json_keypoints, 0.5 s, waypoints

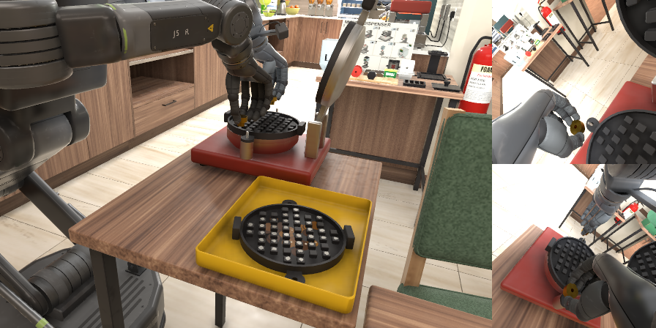R 502 74 888, -1 0 -100, 9 100 0, 19, tips 15 32 124, 22 66 125, 4 65 125, -12 60 121, -28 63 109. L 502 280 888, -1 0 -100, -38 -92 0, 19, tips 15 -31 124, 21 -66 126, 4 -64 125, -12 -60 122, -27 -62 109. Base. Camera 784 -612 1116, -33 85 -42, 92 38 5
{"right": {"points": [503.5, 74.2, 1008.1, 500.6, 54.8, 888.1, 504.1, 93.2, 888.0], "thumb": [15.1, 31.7, 123.8], "index": [21.7, 66.0, 125.0], "middle": [4.3, 64.6, 124.7], "ring": [-12.2, 60.4, 121.5], "little": [-27.5, 62.8, 109.2]}, "left": {"points": [502.8, 279.7, 1007.5, 494.6, 261.5, 887.6, 509.5, 297.7, 887.4], "thumb": [15.2, -31.0, 123.8], "index": [21.3, -65.9, 125.5], "middle": [3.7, -64.4, 125.5], "ring": [-12.5, -60.0, 121.9], "little": [-27.2, -61.7, 109.3]}, "base": [0.0, 0.0, 0.000]}

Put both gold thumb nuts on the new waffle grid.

{"right": {"points": [518.9, 71.9, 1002.3, 518.4, 60.1, 882.3, 518.1, 84.3, 882.4], "thumb": [17.2, 49.1, 118.2], "index": [20.7, 54.0, 122.0], "middle": [4.6, 59.2, 122.8]}, "left": {"points": [519.3, 281.2, 1002.0, 515.3, 269.7, 882.1, 521.9, 292.6, 882.0], "thumb": [16.2, -42.1, 120.8], "index": [20.9, -57.8, 123.4], "middle": [4.0, -59.7, 123.9], "ring": [-12.5, -59.9, 121.9], "little": [-27.2, -61.6, 109.3]}, "base": [0.0, -0.1, 0.000]}
